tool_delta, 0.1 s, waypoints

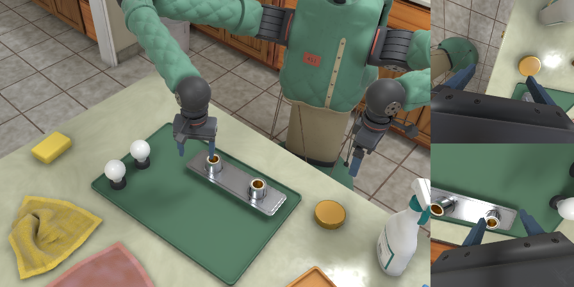R -52 879 836, 1 100 0, -99 1 15, 73. L 392 850 788, 0 100 0, -61 0 -79, 110. Camera 1004, 0 71 70, 100 0 0

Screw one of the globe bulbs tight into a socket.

R475605489499500502507 L500500500500501500500
